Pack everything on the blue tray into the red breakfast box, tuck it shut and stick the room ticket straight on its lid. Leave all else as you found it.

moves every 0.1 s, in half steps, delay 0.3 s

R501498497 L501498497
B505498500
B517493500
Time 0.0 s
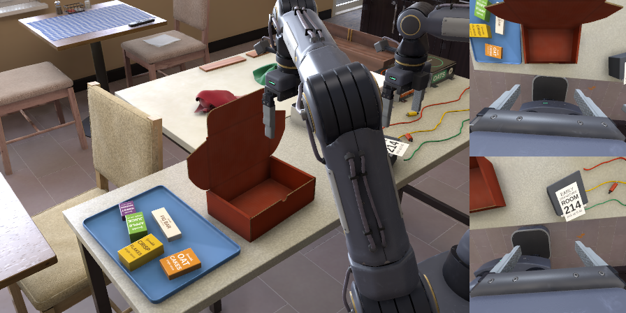C531 R597636511500600500579500561110e658570463 L528622478500600500579500561110e535571400

B532487501
B542483502
B544483502
L500500500 B536486501
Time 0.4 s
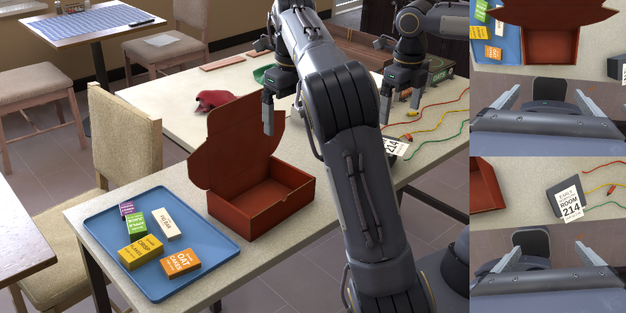C531 R595636517500600500579500561110e657570469 L526622484500600500579500561110e533571407

B520492500
hold
hold
hold
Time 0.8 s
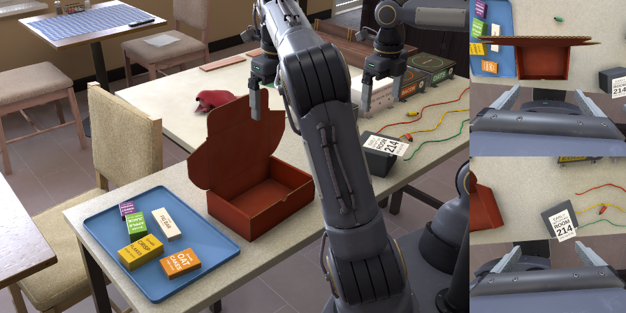C531 R590637534500600499579500561110e652570485 L521622500500600499579500561110e529571422

R497502504
hold
hold
hold
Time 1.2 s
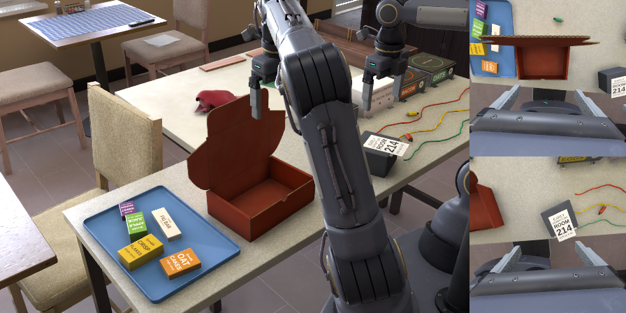C531 R591636532500600500579500561110e652570484 L521622499500600500579500561110e529571421

L491498491500496500460
L480500481500490500460
L459500466500478500460
L441500451500468500500
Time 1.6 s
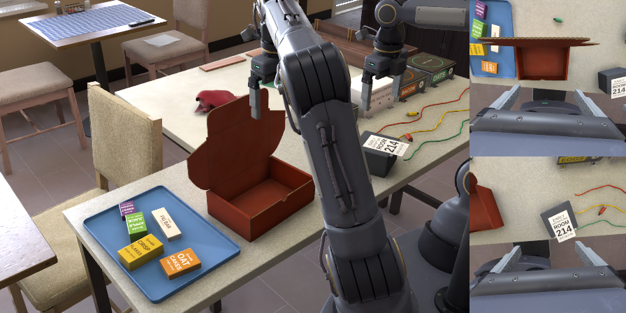C531 R591636532500600500579500561110e652570484 L521622499500600500579500562110e529571421

L423498437500460500460
L412500429500454500473
L407508427500450500500
L408518433500450500500
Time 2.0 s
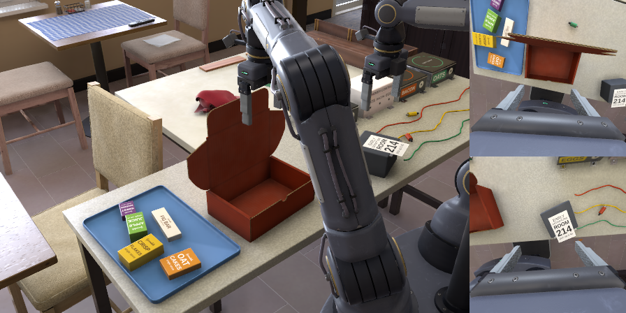C531 R591636532500600500579500561110e652570484 L509622490500600500564500577079e527570414

L408536438500448500500
L413552449501448502500
L417568458501450502500
L421576465500450500500
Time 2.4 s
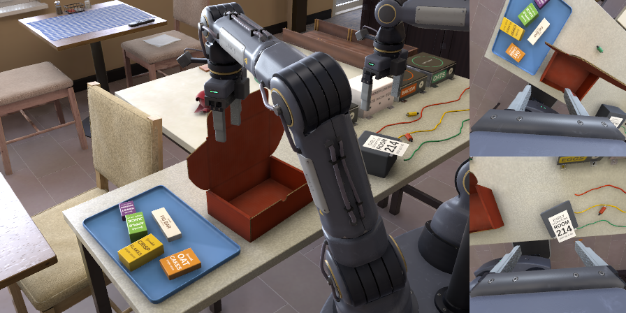C531 R591636532500600500579500561110e652570484 L490627476501600500532500595067e525570406

L421580469500450500500
L423580468498452501500
L422582467499452503500
L423580468501452502500
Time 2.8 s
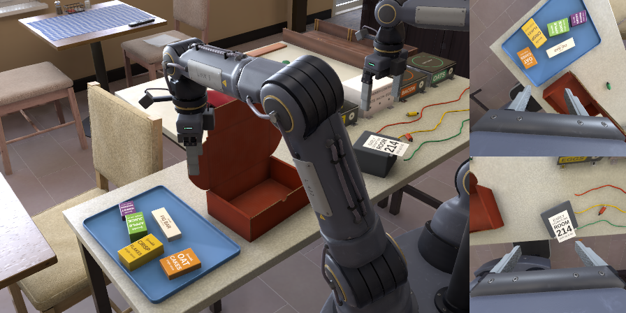C531 R591636532500600500579500561110e652570484 L473642468501600500496500600067e521571408

L422582467501450502500
L423580468501452502500
L431570471501458502500
L444558476500464500500
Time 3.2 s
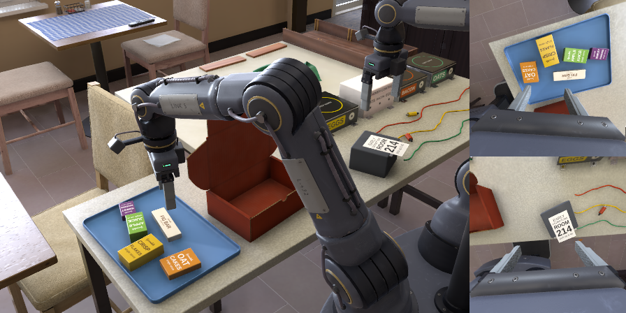C531 R591636532500600500579500561110e652570484 L456659461500600500461500592067e514575415

L461540483500474500500
L475526490501484502500
L488510493501492502500
L496502497
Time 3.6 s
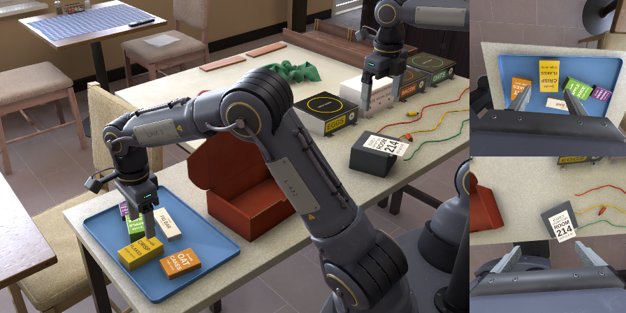C531 R590636532500600500579500561110e652570484 L444672456501600500438501579067e506582421

hold
hold
hold
hold
L504498498
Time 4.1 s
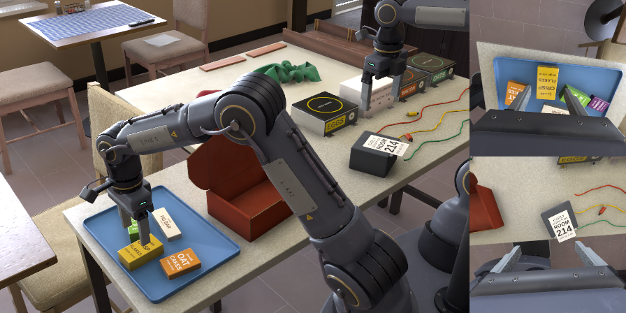C531 R591636532500600500579500561110e652570484 L442674456500600500435500576067e505582422

L504496498
hold
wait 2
L503508496
L503518496
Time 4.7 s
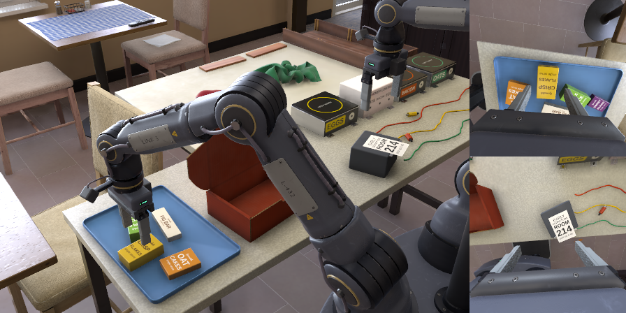C531 R591636532500600500579500561110e652570484 L442674456500600500436500576067e505582422

L505536496
L505548496
L503552496
L501544497
L502530499
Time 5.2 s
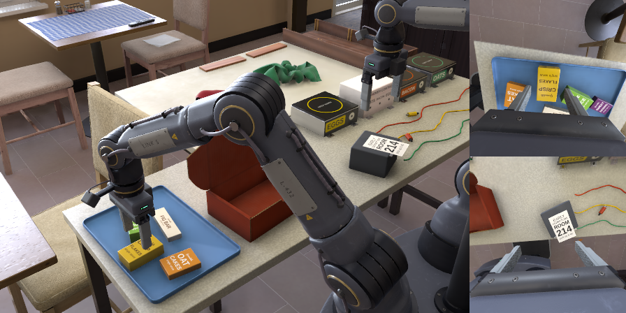C531 R591636532500600500579500561110e652570484 L443679455500600500435500576067e503584423

L502520499
L502510499
hold
hold
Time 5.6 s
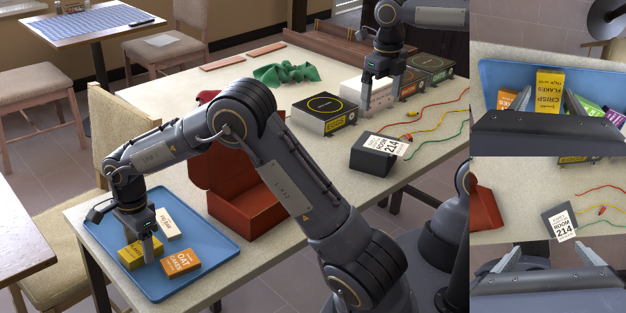C531 R591636532500600500579500561110e652570484 L443688455500600500435500576067e501586425

L502498499500498500497
hold
L502498499500500500500
hold
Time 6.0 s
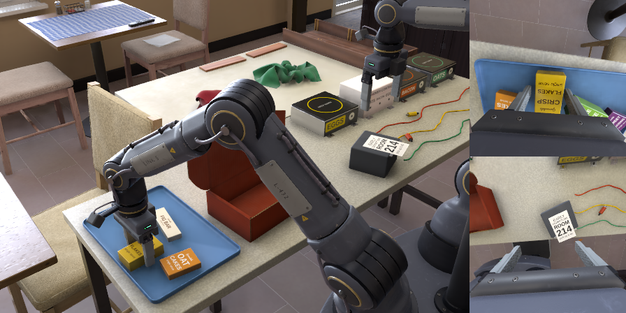C531 R591636532500600500579500561110e652570484 L443689455500600500435500576067e501586425

L500498500500500500497
hold
L502498499500500500497
hold
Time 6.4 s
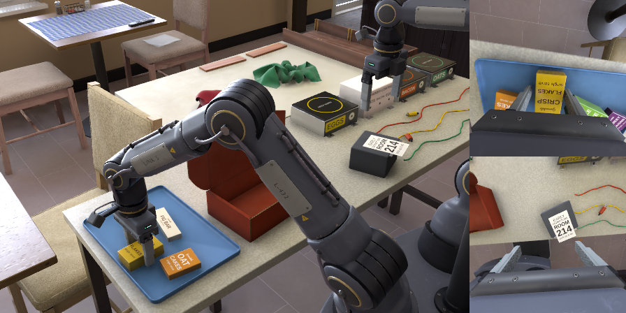C531 R591636532500600500579500561110e652570484 L443689455500600500435500576061e501586425

L502498499501500502497
hold
L502498499500500500497
hold
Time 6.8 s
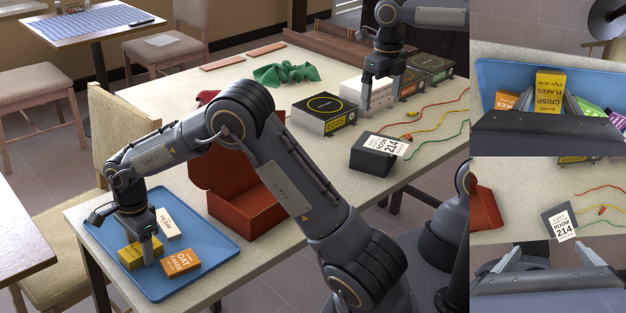C531 R591636532500600500579500561110e652570484 L443689455500600500435500576055e501586425

L501498497500500500497
hold
hold
L500498500500500500497
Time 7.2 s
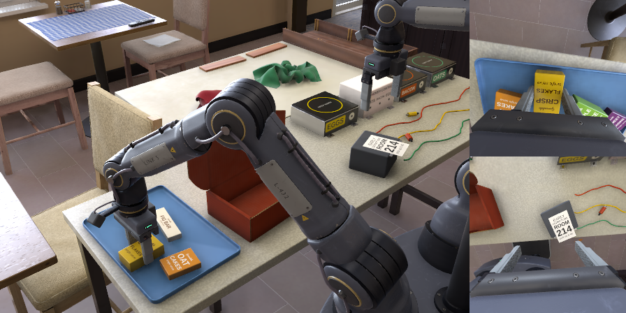C531 R591636532500600500579500561110e652570484 L443689455500600500435500576050e501586425

hold
hold
hold
L502486499
L504470498
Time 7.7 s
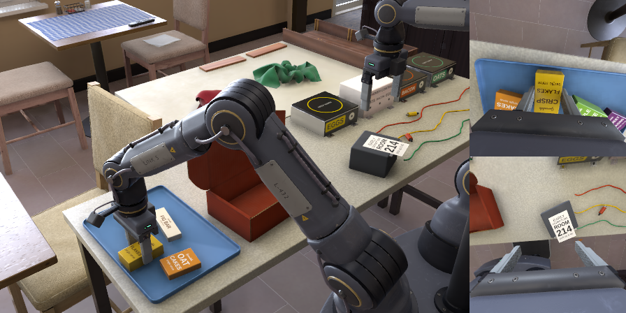C531 R591636532500600500579500561110e652570484 L443689455500600500435500576048e501586425

L509442500500504500500
L522424500500514500500
L558426505500534500500
L596442509500554500500
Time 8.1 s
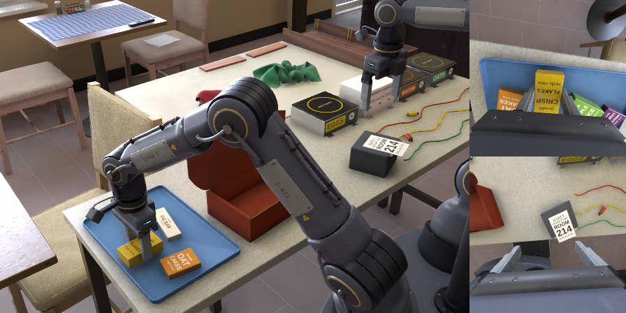C531 R590636532500600500579500561110e652570484 L443683455500600500436500577048e503584423

L612458517500564500500
L616466524500570500500
L609476536500570500500
L607482551499572498500
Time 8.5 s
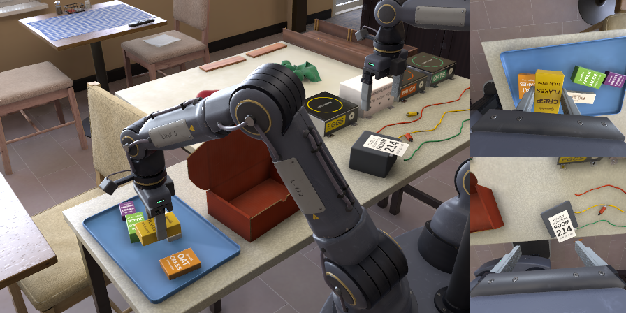C531 R591636532500600500579500561110e652570484 L460670457500600500465499594048e514575413

L597490569499570498500
L593494582500570500500
L587498584500568500500
L586498587500570500500
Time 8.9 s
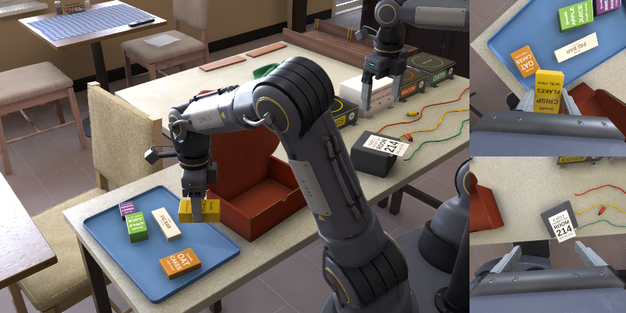C531 R591636532500600500579500561110e652570484 L482666468500600500516500599048e520572409

L578500580500564500500
L566500568500552500500
L547506546502536499500
L525512524502518499500
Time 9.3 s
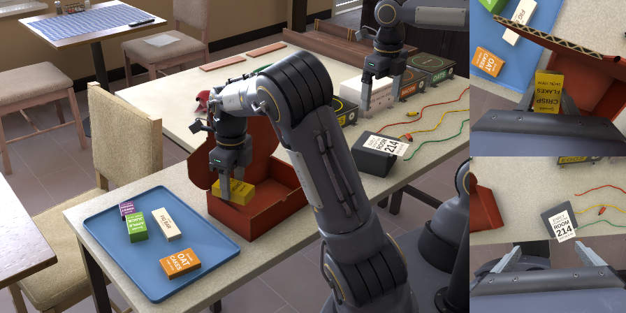C531 R591636532500600500579500561110e652570484 L501666487499600500564501576048e521573419

hold
L503502501500502500500
hold
hold
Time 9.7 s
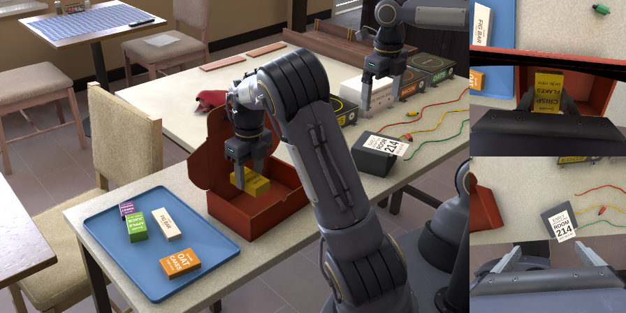C531 R591636532500600500579500561110e652570484 L505668492500600500574500568048e521574424

hold
hold
L498500496
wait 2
L499498498
hold
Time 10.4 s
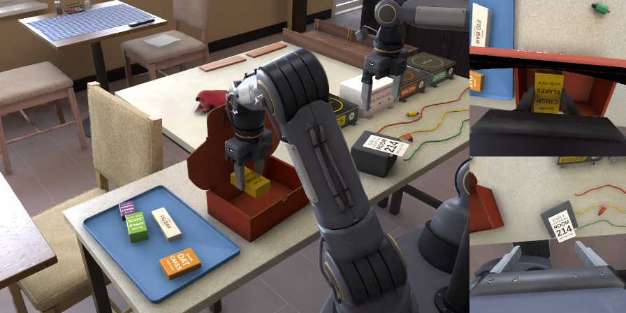C531 R591636532500600500579500561110e652570484 L505668492500600500574500567048e521574424

L499500498
L502510499
L502526499
L501550497
L499568498
L499570498
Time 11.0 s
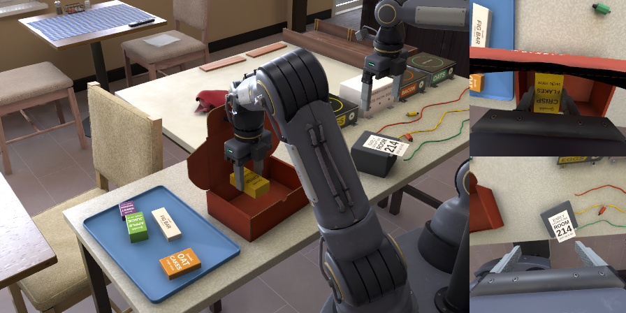C531 R591636532500600500579500561110e652570484 L505670492500600500574500567048e521575425

L502562499
L502544499
L501528497
L501512497
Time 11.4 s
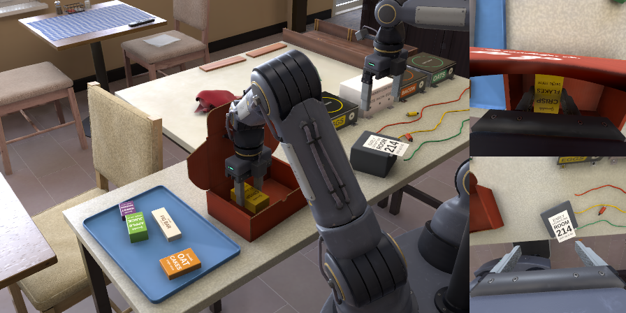C531 R591636532500600500579500561110e652570484 L505683492500600500574500568048e518578432

hold
hold
L500498500
L500498500500500500512
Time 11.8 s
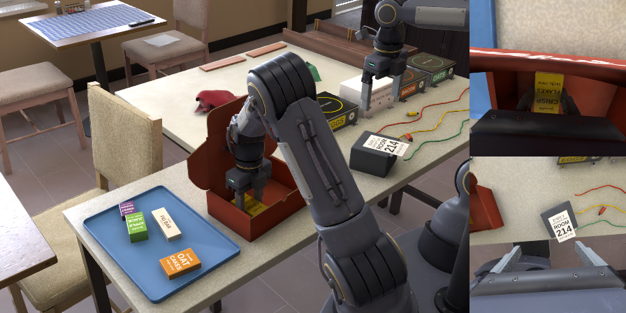C531 R591636532500600500579500561110e652570484 L505689492500600500574500568048e518579434

hold
hold
hold
hold
hold
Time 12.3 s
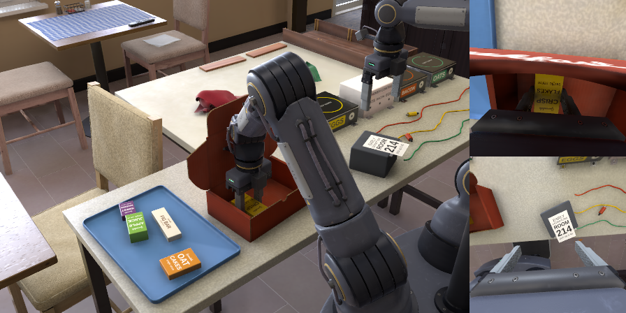C531 R591636532500600500579500561110e652570484 L505689492500600500574500568054e518579434

L501496497
L501486497
L502470499
L500442500
L498418496
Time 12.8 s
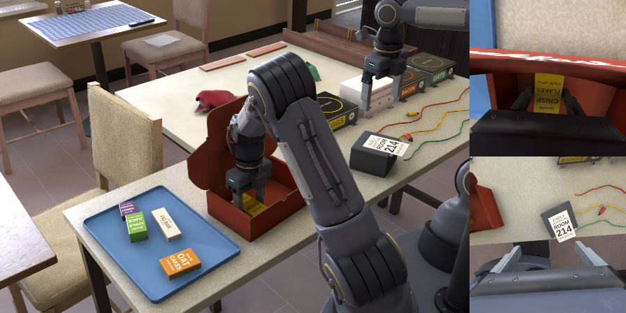C531 R591636532500600500579500561110e652570484 L505688492500600500574500568060e518579433

L485404483502502499500
L470408466500506500500
L445440440500512500500
L425476418500516500500
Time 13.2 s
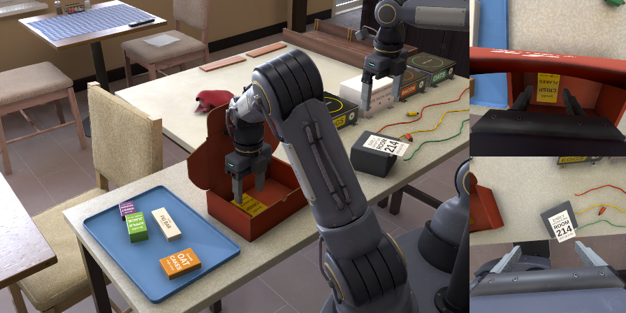C531 R591636532500600500579500561110e652570484 L504672491500600501574500567060e520575424

L415498408499518498500
L412500409498518501500
L408502420498518501500
L399506433500520500500
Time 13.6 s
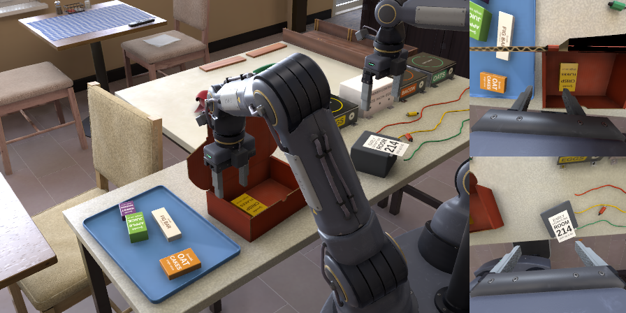C531 R591636532500600500579500561110e652570484 L490665476500600501581499559060e519573411

L390512471500520500500
L383516505499520503500
L386520535499520503500
L389522547501518502500
